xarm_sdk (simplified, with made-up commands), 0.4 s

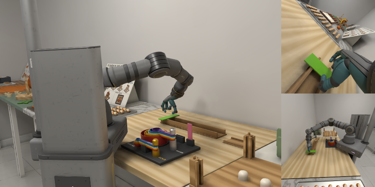R 453 -263 49, -4 1 -100, 67 74 -2, 29, tips 13 10 91, 13 68 92, 5 36 62. Base. Camera -1006 -372 444, 97 17 -19, 16 -99 -6
arm.set_servo_cartesian([452.8, -263.2, 48.5, -179.1, -2.2, 137.6])
arm.set_gripper_position(311)
arm.move_thumb(12.7, 10.3, 91.0)
arm.move_index(12.8, 68.4, 91.7)
arm.move_middle(5.3, 36.5, 62.0)
base.move(0.0, 0.0, 0.0)

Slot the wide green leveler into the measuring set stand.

arm.set_servo_cartesian([431.9, -244.4, 40.2, -179.3, 29.7, 137.9])
arm.set_gripper_position(315)
arm.move_thumb(12.8, 10.4, 91.0)
arm.move_index(12.6, 68.3, 91.7)
arm.move_middle(5.4, 36.5, 61.9)
